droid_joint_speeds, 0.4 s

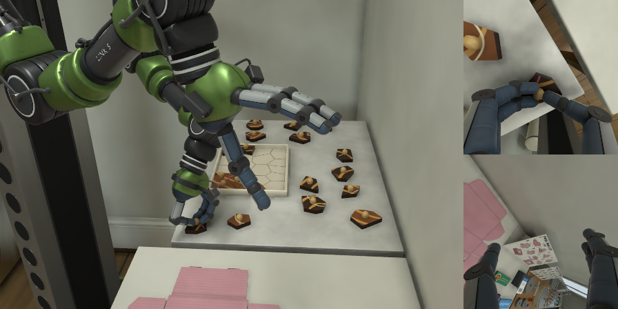R joints 1 34 92 0 -108 -1, 775 -233 418, 85 -1 -53, 53 1 85, 126, tips 0 -75 146, 12 74 147, -12 74 147. L joints -21 -4 83 39 -76 89, 384 36 11, 1 4 -100, -23 -97 -4, 5, tips 0 11 128, 12 -11 130, -12 -11 130. Torso joints 796. Base. Camera 1006 -660 687, -52 71 -47, 82 57 -4

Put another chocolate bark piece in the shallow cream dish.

[0.00, 0.00, 0.00, 0.00, 0.00, 0.00, 0.00, 0.000, 0.000, 0.000, 0.000, 0.000, 0.000, 0.000, 0.000, 0.000, 0.04, -0.09, 0.30, -0.03, -0.19, 0.10, 1.00, 0.000, 0.000, 0.000, 0.000, 0.000, 0.000, 0.000, 0.000, 0.000, 0.000, 0.000, 0.000, 0.000]
